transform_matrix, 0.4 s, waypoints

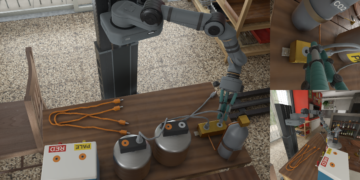R 632 290 95, 59 -51 -63, 48 -41 78, 21. Base. Camera 1185 -429 1265, -58 25 -77, 39 92 1
matrix: 0.652 0.475 0.591 0.632 0.758 -0.406 -0.510 0.290 -0.003 0.781 -0.625 0.095; gripper: 0.021
base: 0.000 0.000 0.000

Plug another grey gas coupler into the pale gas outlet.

matrix: 0.650 0.476 0.592 0.632 0.760 -0.406 -0.508 0.291 -0.001 0.780 -0.625 0.081; gripper: 0.000
